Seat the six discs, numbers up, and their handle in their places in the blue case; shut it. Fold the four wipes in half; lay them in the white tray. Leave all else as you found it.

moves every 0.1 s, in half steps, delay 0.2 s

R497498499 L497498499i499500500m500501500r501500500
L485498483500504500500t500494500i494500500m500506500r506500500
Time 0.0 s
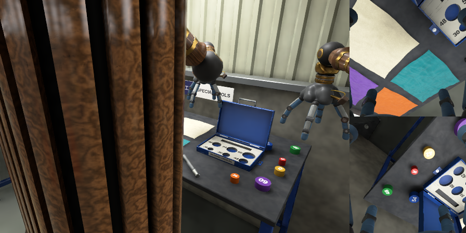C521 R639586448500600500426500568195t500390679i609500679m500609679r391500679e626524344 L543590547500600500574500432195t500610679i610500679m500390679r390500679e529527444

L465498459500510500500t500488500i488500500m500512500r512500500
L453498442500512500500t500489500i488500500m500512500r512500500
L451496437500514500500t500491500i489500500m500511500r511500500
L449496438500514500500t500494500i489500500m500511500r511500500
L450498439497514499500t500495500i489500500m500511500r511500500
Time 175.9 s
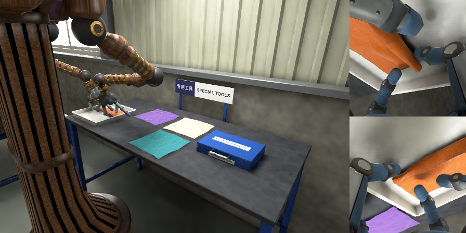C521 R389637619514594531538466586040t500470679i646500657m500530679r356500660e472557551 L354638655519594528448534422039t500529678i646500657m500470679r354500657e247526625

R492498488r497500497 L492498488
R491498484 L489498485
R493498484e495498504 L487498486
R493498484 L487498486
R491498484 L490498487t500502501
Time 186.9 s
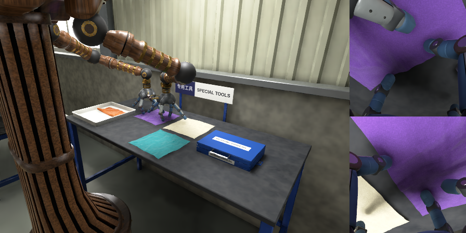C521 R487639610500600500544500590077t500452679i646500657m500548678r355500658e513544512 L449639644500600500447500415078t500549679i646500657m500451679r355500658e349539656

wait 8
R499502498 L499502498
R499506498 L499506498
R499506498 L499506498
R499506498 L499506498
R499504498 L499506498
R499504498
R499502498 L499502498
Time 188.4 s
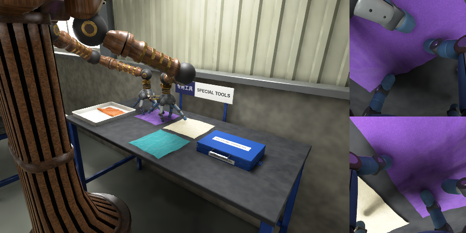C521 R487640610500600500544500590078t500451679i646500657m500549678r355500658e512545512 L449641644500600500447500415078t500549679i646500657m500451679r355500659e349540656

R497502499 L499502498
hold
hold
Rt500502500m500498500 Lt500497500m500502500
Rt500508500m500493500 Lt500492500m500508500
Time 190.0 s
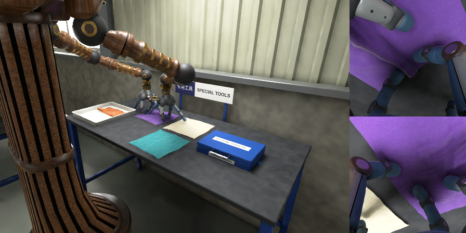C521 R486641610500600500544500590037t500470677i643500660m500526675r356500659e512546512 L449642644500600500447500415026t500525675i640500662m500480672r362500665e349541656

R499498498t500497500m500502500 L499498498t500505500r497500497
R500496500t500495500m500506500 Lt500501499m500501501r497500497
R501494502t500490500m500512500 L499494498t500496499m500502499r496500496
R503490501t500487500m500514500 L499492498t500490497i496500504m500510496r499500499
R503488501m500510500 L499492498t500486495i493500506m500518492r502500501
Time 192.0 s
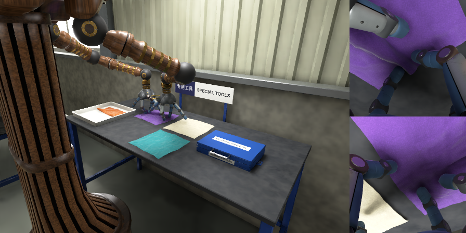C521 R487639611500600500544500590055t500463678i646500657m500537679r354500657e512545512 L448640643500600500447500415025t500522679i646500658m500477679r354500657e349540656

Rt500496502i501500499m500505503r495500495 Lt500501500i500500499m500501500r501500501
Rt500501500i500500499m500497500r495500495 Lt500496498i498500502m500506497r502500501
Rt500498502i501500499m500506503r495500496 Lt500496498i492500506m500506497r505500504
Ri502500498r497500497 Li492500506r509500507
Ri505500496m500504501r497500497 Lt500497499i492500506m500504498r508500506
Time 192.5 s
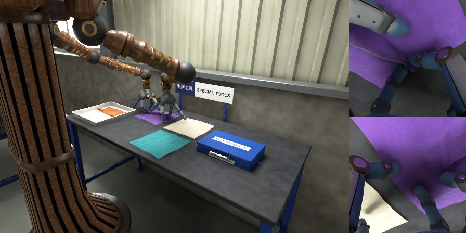C521 R487639611500600500544500590045t500466678i645500659m500531677r359500662e512545512 L448640643500600500447500415011t500517676i644500659m500486675r357500660e349540656

Rr495500496 Li492500505m501500500r505500503
Ri502500498r495500496 Lt500501501i492500505m500499501r502500501
Lt500501502i492500505m500498502
Rr497500497 Lt500503502i492500505m500496503
Lt500503502i493500504m500495503r493500495
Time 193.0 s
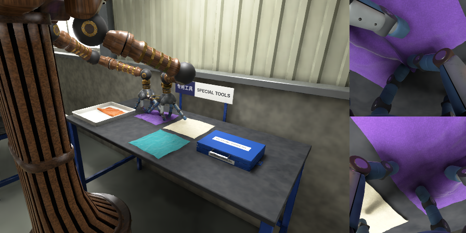C521 R487639611500600500544500590049t500466679i646500657m500534679r357500660e512545512 L448640643500600500447500415002t500512674i631500669m500491673r374500673e349540656

Li499500501r490500493
Lt500502501i506500497m500497502r488500492
Lt500501501i509500494m500497501r488500491
Rt500497500m500503500 Lt500501501i509500494m500498501r493500495
Rt500491500m500509500 L498498496t500504501i509500494m500495501r495500496
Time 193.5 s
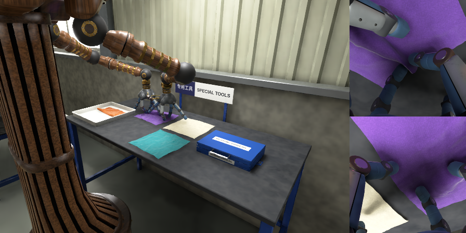C521 R487639611500600500544500590049t500466679i646500657m500534679r354500657e512545512 L448640643500600500447500415011t500515677i626500672m500485677r371500671e349540656

Rt500486500m500514500 L496498495t500510501i511500492m500490501r495500496
Rt500488500m500513500 L495498494t500513501i511500491m500487502r489500490
Rm500508500 L495498494t500510500i509500493m500489501
L495498494r489500491
L495498494t500502500r493500494
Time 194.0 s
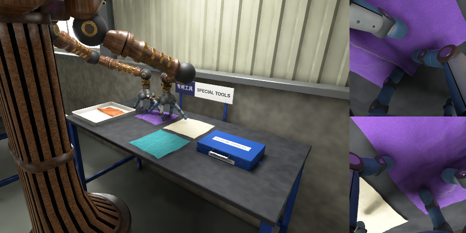C521 R487639611500600500544500590074t500453679i646500657m500546679r354500657e512545512 L448640643500600500447500415030t500525679i641500662m500476678r365500667e348541656

L495498494r494500494
R497498497 L496496495r496500496
L496496495r495500496
L495498494r495500496
L495498494
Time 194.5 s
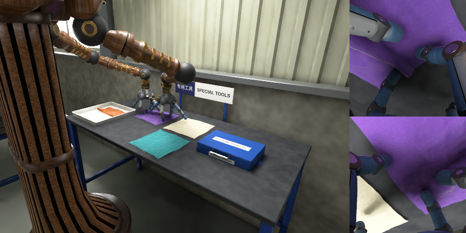C521 R487639611500600500544500590080t500450679i646500657m500550679r354500657e512545512 L447640641500600500447500415042t500531679i646500657m500469679r358500661e347541656

L495498494
R499502498 L498500496
R499506498 L499504498
R499506498 L499506498
R499506498 L499504498
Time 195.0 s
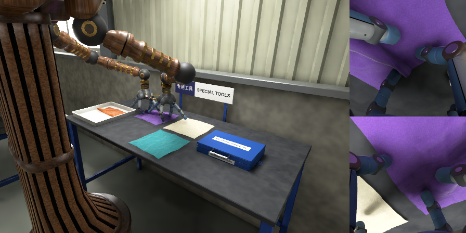C521 R487639611500600500544500590080t500450679i646500657m500550679r354500657e512545512 L446640640500600500447500415042t500531679i646500657m500469679r355500659e346541656

R499506498 L499504498
R499506498 L499504498
hold
hold
Rt500505500m500495500 Lt500495500m500505500r499500499
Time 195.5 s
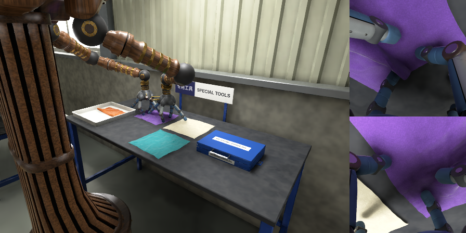C521 R487641611500600500544500590080t500450679i646500657m500550679r354500657e512546512 L446641640500600500447500415042t500531679i646500657m500469679r355500659e347542656

Rt500511500m500489500 Lt500489500m500511500
Rt500512500m500488500 Lt500491496i498500502m500513494r501500500
R499504498t500502500m500496500 Lt500482490i495500505m500528484r503500503
Rt500512496i496500503m500485495r503500503 Lt500476485i492500507m500535476r507500505
R500504500t500523490i493500506m500472487r507500506 Lt500481489i492500507m500526483r507500506
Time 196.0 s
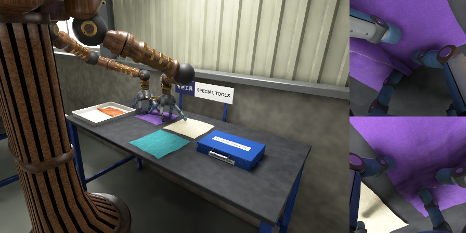C521 R487641610500600499544501590065t500456680i646500657m500541679r354500657e512546512 L446641640500600500447500415021t500521677i645500658m500480676r358500661e347542656

Rt500530487i492500506m500464481 Lt500511506i504500496m500486509r494500494
Ri492500506m500474486r508500506 Lt500501501i504500497m500499502r496500497
Rt500507498i492500506m500491497r508500506 Lt500490494i499500500m500512493r502500501
Rt500497504i492500505m500505507r508500506 Lt500484492i492500506m500521488r508500506
Rt500494506i492500505m500511510r508500505 Lt500507506i504500496m500488509r495500495
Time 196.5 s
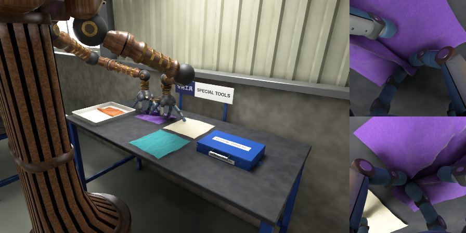C521 R487642611500600500544500590004t500484668i638500664m500508663r361500663e511546512 L446642640500600500447500415008t500516675i642500661m500488673r359500662e347542656

Rt500496506i492500505m500508509r508500505 Lt500510506m500486509
Rt500499505i492500505m500505506r508500505 Lt500511506m500484509
Ri492500505m500502504r508500505 Lt500505503m500493503r496500497
Rt500502502i496500502m500500503r504500502 Lt500502501
Ri503500498m500501503r498500499
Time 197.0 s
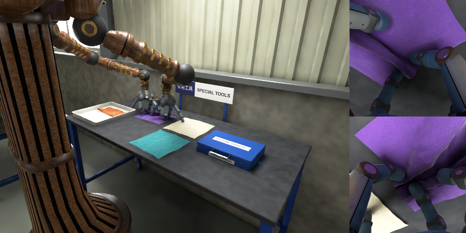C521 R487642611500600500544500590017t500480675i626500672m500516674r373500672e511546512 L446641640500600500447500415017t500519678i645500658m500482678r356500658e347542656

Rt500499502i508500495r492500495
Ri511500494m500502502r490500494
Ri511500494m500503501r490500493
Ri509500494r491500494
Ri506500495r493500495 Lt500500501
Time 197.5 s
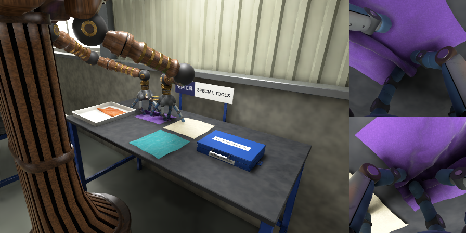C521 R487642611500600500544500590014t500483677i631500669m500516677r369500669e512546512 L446641640500600500447500415020t500520679i646500657m500481679r354500657e347542656

Ri506500495m500502501r494500496
Ri508500493r496500497 Lm500497501
Rt500499501m500500501r497500497 L499502498t500498500m500500501
R499500498t500505497i504500496m500490495 Lt500494500m500505500
R499498498t500514492i501500499m500479487r501500501 L499504498
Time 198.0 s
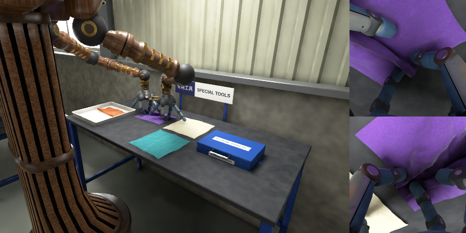C521 R487642611500600500544500590015t500483677i638500664m500517677r359500662e511546512 L446641640500600500447500415020t500519679i646500657m500480679r354500657e347542656

Rt500521486i499500501m500469478r502500502 Lt500499499m500507499
Rt500516489i497500503m500477483r504500503 Lt500491495i499500502m500513493r502500502
Rt500515490i496500503r506500504 Lt500482489i496500504m500526483r507500506
Ri495500503r505500504 Lt500475484i492500506m500535474r507500506
Ri495500503r506500504 Lt500479486i492500506r508500506
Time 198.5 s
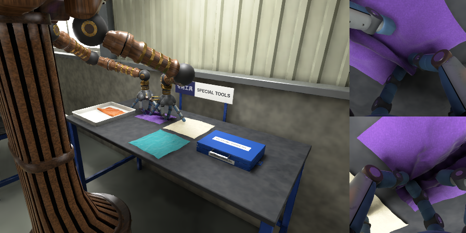C521 R487642611500600500544500590000t500489674i635500667m500508672r364500666e511546512 L446641641500600501447501415010t500514678i646500657m500485679r354500658e347542656

Rr506500504 Li492500506r508500506
Ri494500503r504500502 Li492500506r508500506
Ri494500504r503500502 Li492500505r508500505
Ri494500503r503500501 Li492500505r508500505
Ri495500503r504500502 Li492500505r508500505
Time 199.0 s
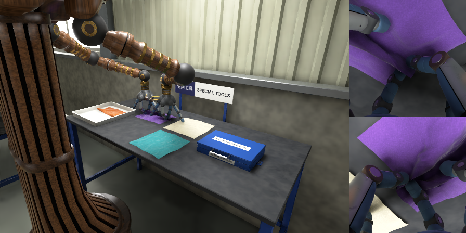C521 R487642611500600500544500590000t500489674i626500672m500508672r373500672e512546512 L446642640500600500447500415000t500509676i633500667m500490676r367500668e347542655

Ri498500501r502500501 Li492500505r508500505
Ri497500501r504500502 Li491500505r508500504
Ri498500500 Li491500504
R499496498i498500501 L499496498i493500503
R499492498i496500501r503500501 L499492498r504500502
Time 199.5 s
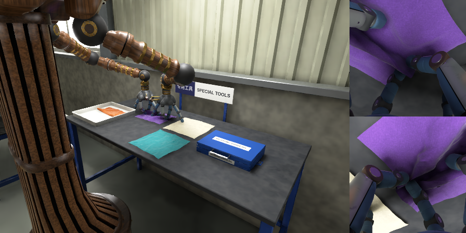C521 R487642611500600500544500590000t500489674i620500676m500508672r378500675e512546512 L446642640500600500447500415000t500509676i621500675m500490676r380500675e347542655

R499490498r503500501 L497490499
R499490498r503500501 L497490499r503500501
R499490498r503500501 L499490498
R499488498 L499490498
R499482498 L500482500
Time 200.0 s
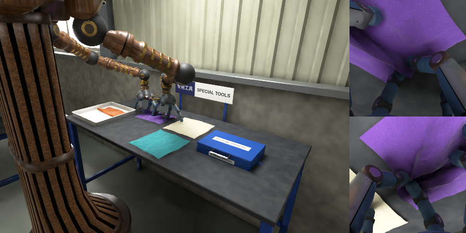C521 R487640611500600500544500590000t500489674i615500677m500508672r383500676e512545512 L446640640500600500447500415000t500509676i616500677m500490676r385500677e346542656

R498474496 L500474500
R498470496 L502468499
R498470496 L502468499
R497470497 L500468500e507482506
R497470497 L500470500e505482506
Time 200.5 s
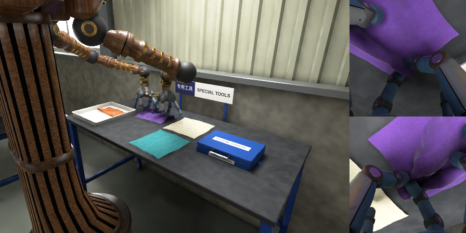C521 R487635610500600500544500590000t500489674i615500677m500508672r385500677e513543511 L446635640500600500447500415000t500509676i616500677m500490676r385500677e346540657

R498480496 L500478500
hold
hold
hold
hold
R495474498e505484506 L501474502
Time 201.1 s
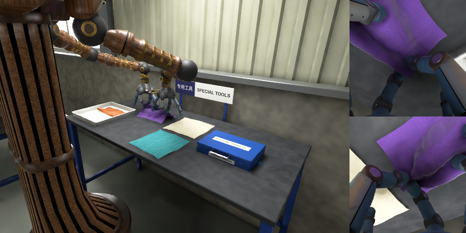C521 R487629610500600500544500590000t500489674i615500677m500508672r385500677e514541511 L446629641500600500447500415000t500509676i616500677m500490676r385500677e346536658

R492452497e510472507 L503450507
R492442497 L503440512
R489444496 L501442511
R480448505 L488444512e492470510
R472452515 L477446517e479470512
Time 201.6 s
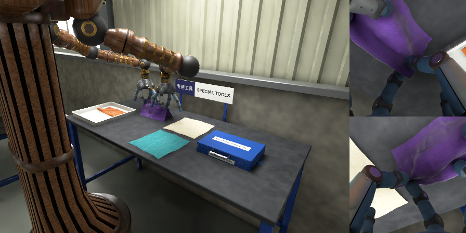C521 R485620610500600500544500590000t500489674i615500677m500508672r385500677e516537511 L447619643500600500447500415000t500509676i616500677m500490676r385500677e346532660

R467452519 L470448520e475470512
R464456518 L465452520
R451472522502498499500 L451468522502500499500
R438490528504498498500e479500545 L437488527504498498500
R431500532505498498500e475502547 L430498530505498498500
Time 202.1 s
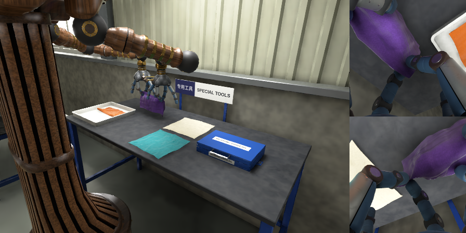C521 R477607614500600500544500590000t500489674i615500677m500508672r385500677e516531516 L440606648501600501447501415000t500509676i616500677m500490676r385500677e338524663

R431500532507498497500e474504545 L427500529505498498500
R431498532505498498500e471506546 L427498529505498498500
R431498532506498499500e469508547 L429498528505498497500
R431498532508498498500e468506545 L429498528
R432500529507498497500e466504546 L429498528504498498500
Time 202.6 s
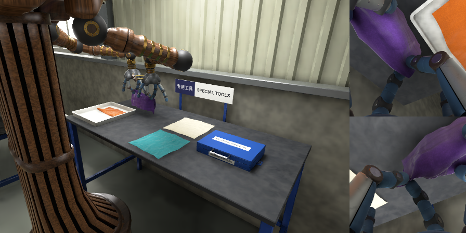C521 R459607624503600505542494591000t500489674i615500677m500508672r385500677e510532529 L421605657504600506449507414000t500509676i616500677m500490676r385500677e318522663

R432498529505498497500e463504548 L430496530505498497500
R432498529506498499500e462504546 L429498528506498499500
R433498531508498498500e461504544 L429498528506498499500
R433498531508498498500e457504546 L429498528505498497500
R430498530506496499500e455502547 L429498528505498497500
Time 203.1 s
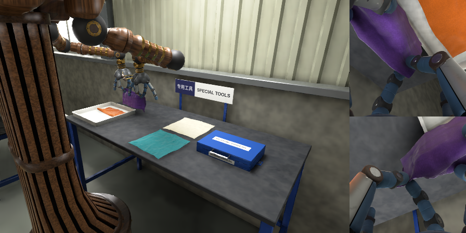C521 R440607633505599510540489591000t500489674i615500677m500508672r385500677e500532541 L402605666505599510450511414000t500509676i616500677m500490676r385500677e296520659

R433498531505496498500e453500546 L429498528505500498500
R433498531507498497500e452500544 L429498528505500498500
R432498529508498498500e451500542 L429496528505498498500
R432498529508498498500e448502541 L431496527505498498500
R437500527505498498500e449500539 L435498526505498498500
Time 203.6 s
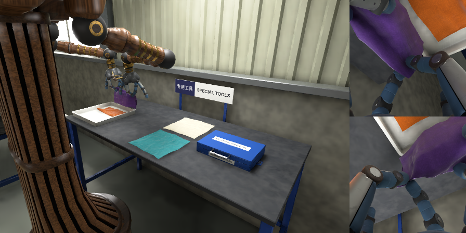C521 R421607643507598516538483591000t500489674i615500677m500508672r385500677e488532553 L382605674508599515451517414000t500509676i616500677m500490676r385500677e276517651

R461508516504498498500 L458506515
R486516504 L486514502
R503520497 L503518497
R504520494 L505520496
R500520496 L500518496502500499500
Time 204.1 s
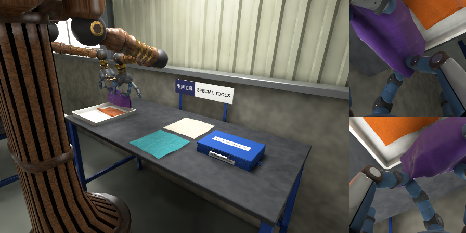C521 R410610648508598519536479591000t500489674i615500677m500508672r385500677e478533561 L371608679510598518452520414000t500509676i616500677m500490676r385500677e264517644

R496520495 L497516495
L496510495
hold
R503498497
L503496497
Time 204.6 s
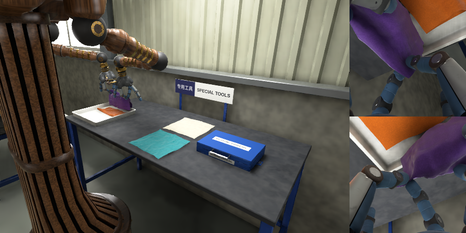C521 R410615648508598519536479591000t500489674i615500677m500508672r385500677e478536560 L371612679510598518453521414000t500509676i616500677m500490676r385500677e264520643

R501498497
hold
hold
R500496496 Le504494505
hold
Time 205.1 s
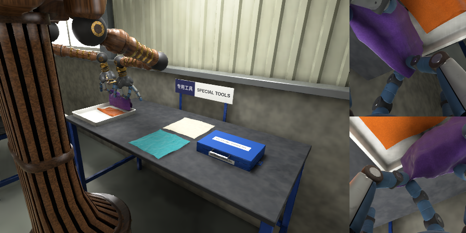C521 R410615648508598519536479591000t500489674i615500677m500508672r385500677e478536560 L371612679510598518453521414000t500509676i616500677m500490676r385500677e265520643

hold
hold
hold
R499506494502500499500 L499504494502500499500
R498512490505500498500 L498512490504502498500
R497514488506500499500 L497516488505502498500
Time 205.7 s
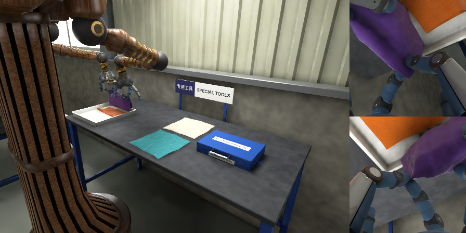C521 R411614647508598519536479591000t500489674i615500677m500508672r385500677e478536560 L371612679510598518453521414000t500509676i616500677m500490676r385500677e265519643

R496512491506500499500e501504497 L495514489505500496500
R494514487505500498500 L492514486505500496500
R491512484505500498500 L489512485505502498500
R487512482505500498500 L488512483505502498500
R489514481505500498500 L487512482505502498500
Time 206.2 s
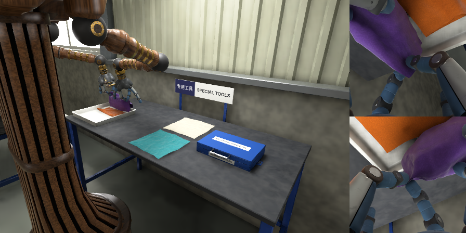C521 R410618646510597524536474590000t500489674i615500677m500508672r385500677e479538558 L370616677513597522452525416000t500509676i616500677m500490676r385500677e262523640

R486516480505500498500 L486514480505502498500
R486518478505500498500 L485518476505500498500
R485518476505500498500 L485518476505500498500
R485520476505500498500 L483520477505502498500
R483522477e493512499 L482522475505502496500e482510475
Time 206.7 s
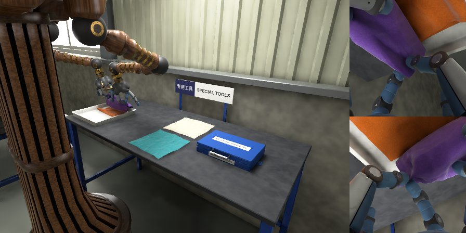C521 R407622642512595528535470588000t500489674i615500677m500508672r385500677e479542556 L367620673515595526452530418000t500509676i616500677m500490676r385500677e256527634

R482524475504500498500e493512499 L479524472505502496500e480514470
R481524473505500498500e492516497 L480524472505502498500e480518470
R481524473505500498500e491520495 L480524472505500498500
R481522473506500499500e491518495 L481524473505500498500
R482520475506500499500 L482522475504502498500
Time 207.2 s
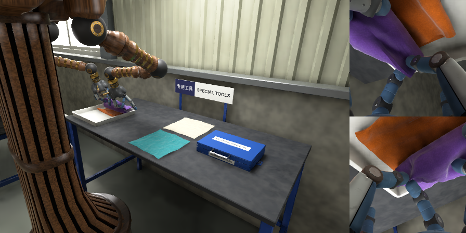C521 R401629635514594533535465587000t500489674i615500677m500508672r385500677e477546555 L361627666519593530451536420000t500509676i616500677m500490676r385500677e250531626

R483518477505500498500 L482520475504502498500
R483518477505500498500 L483520477505502498500e485498483
R485516476 L484516479e489484496
R486512480 L485510481e495480504
R487510482 L487508482e497480508
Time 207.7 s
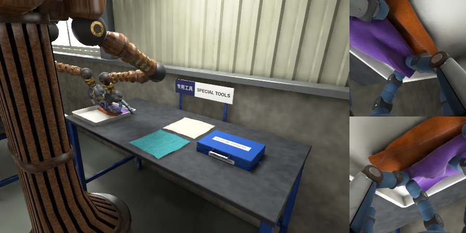C521 R396635629515591537534460585000t500489674i615500677m500508672r385500677e475551553 L356634660521591534451540422000t500509676i616500677m500490676r385500677e245535618

R487510482 L488508483e496482506
L492504488e500490504
R498500495 Le500494504
L500498496
hold
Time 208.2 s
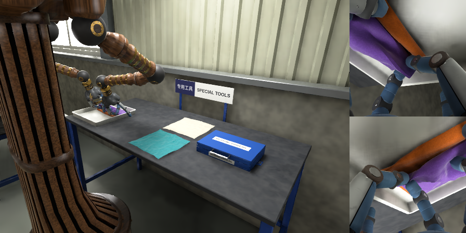C521 R393638625515591538534459585000t500489674i615500677m500508672r385500677e474553553 L353636657521591535451541423000t500509676i616500677m500490676r385500677e243531618

Ri501500500m500478484 Lm500529477
Rt500509494i508500496m500486490r492500496 Lt500488491i508500497m500521485r492500496
R498496496t500497501i517500491m500502500r480500489 Lt500502499i521500489m500502497r483500491
Rt500489505i522500487m500513506r480500489 Lt500513502i523500487m500489502r475500484
Rt500487505i518500489m500516507r480500486 Lt500514503i516500489m500486503r483500489
Rt500490504i513500490r486500489 Lt500512504m500486505r487500490
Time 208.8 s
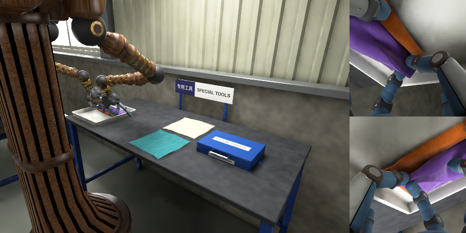C521 R393638625515591538534459585000t500489674i622500673m500508672r377500673e474554553 L353636656521591535451541423000t500510676i625500673m500490675r377500674e244530619

Rt500497501i509500492m500506502 Lt500504501i505500496m500494502r493500494
Li505500496r494500495
Ri504500497 Lt500499500i505500496r497500498
L498496496i505500495
Lr499500500
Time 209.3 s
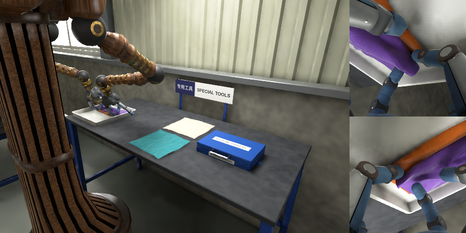C521 R393638625515591538534459585027t500477679i644500658m500523679r355500658e474554553 L353636656521591535451541423027t500523679i641500662m500477679r356500659e244530619

R498498496 Li504500496
R498496495m500499500 L498498495
R496496491 L494496492
R494498487 L492496488
R493498484 L490498487e496488500
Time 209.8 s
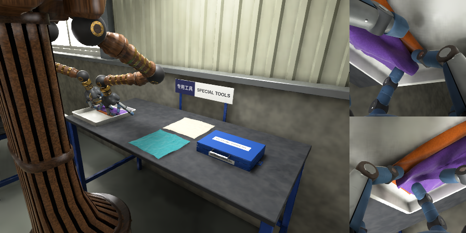C521 R393638625515591538534459585027t500477679i646500657m500523679r355500658e474554553 L353636656521591535451541423026t500523679i642500661m500477679r354500657e243530618

R491498484 L487498486i505500496e496478506
R491498484 L490498487e499474512
R491498484 L492498486i503500497e499476512
R493498485 L489498485e498482505
R493498485 L489498485
